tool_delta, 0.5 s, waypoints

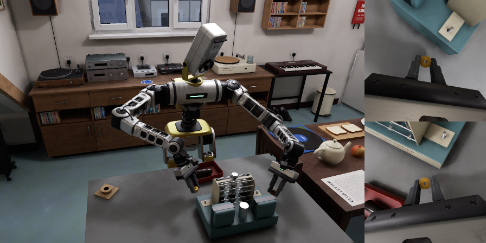R 67 805 901, 41 86 -29, -58 0 -82, 23. L 408 808 888, -38 87 -32, -64 0 77, 23. Base. Camera 856, 1 47 88, 100 -1 0

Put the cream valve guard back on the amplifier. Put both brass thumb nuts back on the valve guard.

R568531471522499463477 L563518466519500469477 B500500500
